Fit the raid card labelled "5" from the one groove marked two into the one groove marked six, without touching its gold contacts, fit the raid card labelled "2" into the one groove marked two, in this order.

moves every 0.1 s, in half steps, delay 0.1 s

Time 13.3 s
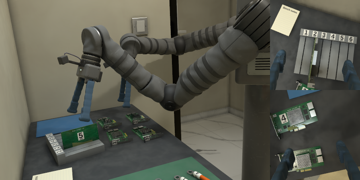C514 R481577513481598493474502597093e555522573 L448563440470592476451507587124e529559463

hold
R506502495 L500506500500500500460
R512502486501498501500 L501516499500500500460
R526504472500498503500 L500530497500500497460e512516495
R536504459498496504500 L502544496500500497460
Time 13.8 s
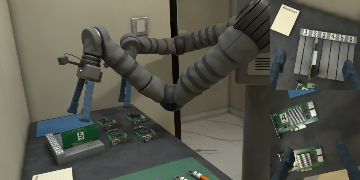C514 R482577512481598493474502596093e555522573 L448564440470592476451507587123e529559463

R545508449497494506500e504510502 L502556496501500499460
R548512446498494507500e504512502 L502562496501500499460
R544522450497494506500e503508500 L502558496500500500460
R536532459498496504500e501506499 L500550497500500500460
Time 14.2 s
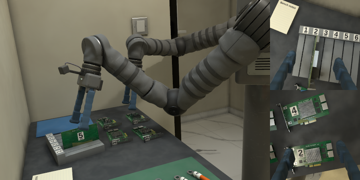C514 R488578505478597492471501596093e556523573 L448571440471593476451507587083e532564460

R523538474e503510500 L503538497500500500469
R512542486e504516499 L501526499
R505538493
R501532499
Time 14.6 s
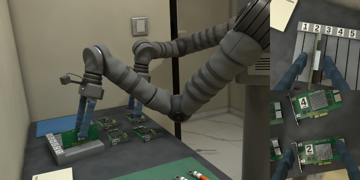C514 R492583499477597491469501595093e556525573 L448579439471593476451507587032e534568457

R499522499 L500502500
R500516500
hold
hold
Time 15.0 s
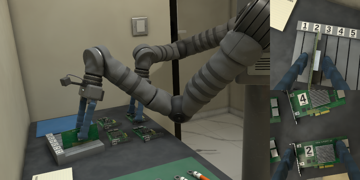C514 R493588499477597491469501595093e556528573 L448579439471593476451507587032e534568456

hold
R500500500500500500477 L500500500500500500468
hold
hold
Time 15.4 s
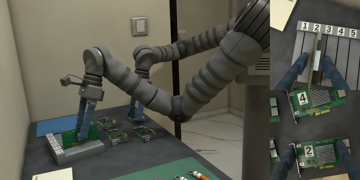C514 R493588499477597491469501595093e557528573 L448579439471593476451507587025e534568456

hold
hold
hold
hold
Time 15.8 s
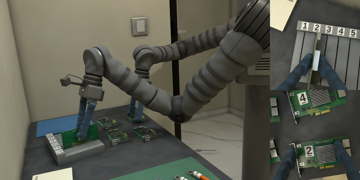C514 R493588499477597491469501595083e557528573 L448579439471593476451507587011e534568456

hold
R500494500 L500496500
R500484500 L500492500
R500466500 L500484500501500501500
R500452500 L500476500
R500442500 L497468506504500504500
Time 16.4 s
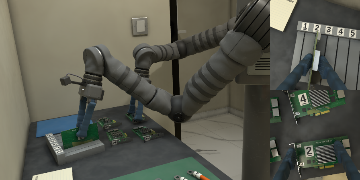C514 R493586499477597491469501595083e556527573 L448578439471593476451507587011e534568457

R500440500 L492464512505500506500
R500450500 L483466529505500506500
R500462500 L474472545505500506500
L458482567
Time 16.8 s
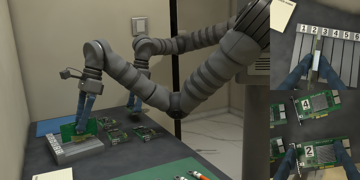C514 R493577499477597491469501595083e555521574 L447573441469593479450503587011e533565459

L449490584
R500496500 L443498592501500501500
L446504589
L454508574
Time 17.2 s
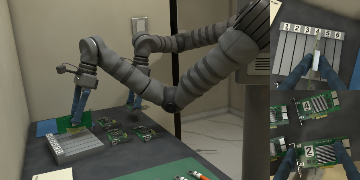C514 R493575499477597491469501595083e554519574 L439571455468592480450502587011e527558463

L465510556
L478512536
L488512519
hold
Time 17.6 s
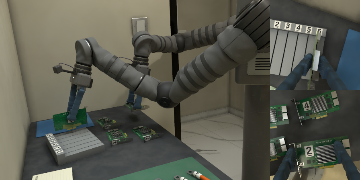C514 R493574499477597491469501595083e554519574 L434573464468592480450501587011e525556463

hold
hold
hold
L501506499501500499500
L501510499
